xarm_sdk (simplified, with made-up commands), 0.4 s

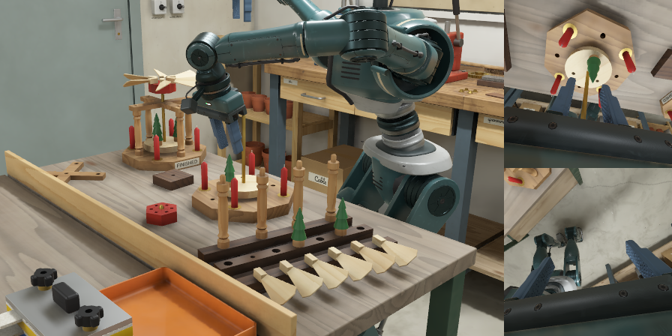R 304 -326 360, 0 0 -100, 0 -100 0, 110. L 487 246 143, -27 -12 -96, 42 -91 0, 38. Base. Camera 787 1428 500, -27 -91 -32, -96 28 1
right.set_servo_cartesian([304.3, -325.7, 359.7, -179.9, 0.1, 0.0])
right.set_gripper_position(850)
left.set_servo_cartesian([487.4, 246.2, 143.3, -179.9, 17.0, 25.2])
left.set_gripper_position(295)
base.move(0.0, 0.0, 0.0)

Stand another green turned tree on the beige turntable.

right.set_servo_cartesian([304.1, -325.4, 359.9, -179.9, 0.1, 0.0])
left.set_servo_cartesian([466.4, 339.5, 184.3, -180.1, 18.9, 35.4])
